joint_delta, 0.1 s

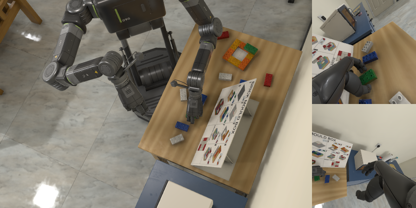R joints 96 28 -62 96 69 -96 46, 511 -82 447, 0 0 -100, 97 26 0, 54, tips 15 12 124, 23 81 125, 6 81 125, -10 40 66, -22 39 59. L joints 21 21 -32 97 23 -66 10, 481 118 25, 0 0 -100, -91 41 0, 44, tips 15 -17 124, 24 -76 125, 6 -76 125, -10 -40 66, -22 -39 59. Torso joints 353. Base. Camera 1061 42 1801, -36 -4 -93, 27 95 -15

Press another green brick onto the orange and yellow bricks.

R500500500500500500500499t500500500i500500500m500500500r500500500l500500500 L497499498497493506500501t500500500i500500500m500500500r500500500l500500500 B500500500
